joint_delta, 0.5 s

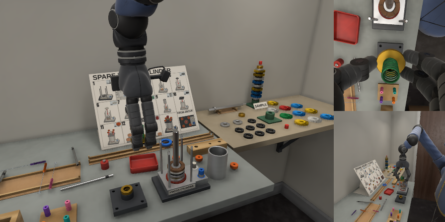R joints 142 4 -103 109 -62 46 23, 517 193 986, 0 -1 -100, -100 4 0, 37, tips 0 -30 176, 15 31 178, -15 29 178. Torso joints 385. Base. Camera 56 308 1234, 86 -36 -36, -39 -92 -2

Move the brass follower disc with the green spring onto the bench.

R438448492504531420552485t500512496i500490497m500491498 B500500500
